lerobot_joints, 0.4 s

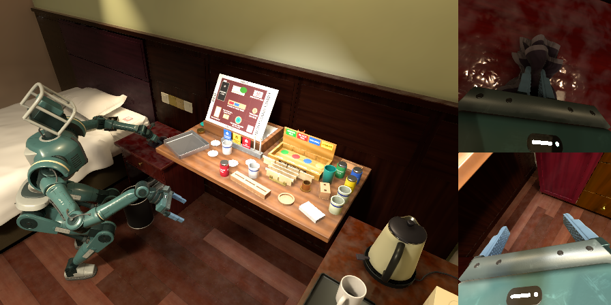R joints 63 58 -40 78 -128 65 20, 647 -486 248, 76 -14 -64, -18 -98 0, 110. L joints 38 64 -51 85 -144 60 67, 541 514 7, 48 37 -80, 63 -78 1, 14. Torso joints 133. Base. Camera 647 -1463 1239, 18 80 -57, 98 -22 0
{"right_j1.pos": 62.8, "right_j2.pos": 58.2, "right_j3.pos": -40.0, "right_j4.pos": 78.3, "right_j5.pos": -127.6, "right_j6.pos": 64.8, "right_j7.pos": 20.4, "right_grip.pos": 100, "left_j1.pos": 38.5, "left_j2.pos": 63.5, "left_j3.pos": -50.8, "left_j4.pos": 85.2, "left_j5.pos": -144.0, "left_j6.pos": 60.5, "left_j7.pos": 67.3, "left_grip.pos": 13, "t1.pos": 132.7, "forward.pos": 0.0, "left.pos": 0.0, "turn_left.pos": 0.0}

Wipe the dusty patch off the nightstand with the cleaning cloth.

{"right_j1.pos": 63.2, "right_j2.pos": 57.8, "right_j3.pos": -40.2, "right_j4.pos": 78.0, "right_j5.pos": -127.8, "right_j6.pos": 65.1, "right_j7.pos": 20.3, "right_grip.pos": 100, "left_j1.pos": 38.2, "left_j2.pos": 59.1, "left_j3.pos": -52.3, "left_j4.pos": 88.2, "left_j5.pos": -147.1, "left_j6.pos": 66.3, "left_j7.pos": 71.6, "left_grip.pos": 7, "t1.pos": 131.7, "forward.pos": -0.1, "left.pos": 0.1, "turn_left.pos": 0.0}
